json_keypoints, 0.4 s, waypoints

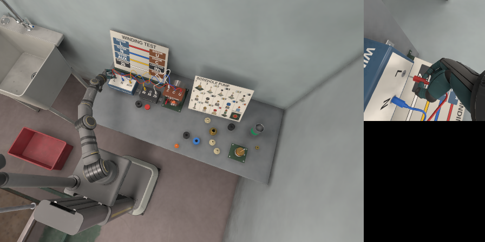R 708 273 107, 58 -55 -60, 68 73 -1, 4, tips 15 25 91, 15 45 93, 6 38 53. Base. Camera 127 -429 1416, 30 9 -95, 34 -94 2
{"arm": {"points": [638.3, 338.9, 178.3, 700.2, 264.2, 106.6, 716.3, 281.4, 106.5], "thumb": [15.5, 25.4, 90.8], "index": [15.5, 45.4, 92.8], "middle": [5.7, 37.7, 52.7]}, "base": [0.0, 0.0, 0.000]}

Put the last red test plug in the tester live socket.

{"arm": {"points": [641.4, 336.6, 167.8, 699.5, 264.7, 90.7, 713.4, 279.1, 90.3], "thumb": [15.7, 31.6, 88.6], "index": [16.6, 38.0, 88.5], "middle": [5.6, 37.8, 53.1]}, "base": [0.0, -0.1, 0.000]}
